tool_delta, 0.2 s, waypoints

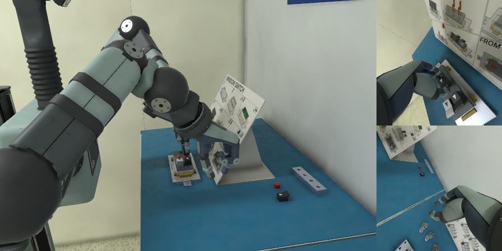R 40 285 512, 1 100 1, 88 -1 48, 8, tips 12 25 105, 13 54 105, 5 36 62, -8 34 55. L -32 439 958, 3 99 -10, 15 -11 -98, 25, tips 12 -20 104, 20 -57 105, 5 -58 105, -9 -36 47. Base. Camera 517, -2 35 94, 100 6 0

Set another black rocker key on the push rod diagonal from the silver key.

R500500500500500500499t500500500i500500500m500500500r500500500 L500499505500500500485t501487497i499508498m499507497r500500501 B500500500
